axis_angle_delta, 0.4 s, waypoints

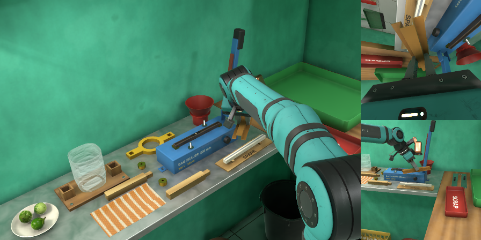R 419 -520 965, 10 -50 -86, 98 19 0, 18. Camera 29 486 1656, 45 -72 -53, -87 -49 -7

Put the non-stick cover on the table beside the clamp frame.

position: 0.1 -10.3 -2.0; rotation: 0.00 -0.02 1.00 28.8; gripper: 1.5
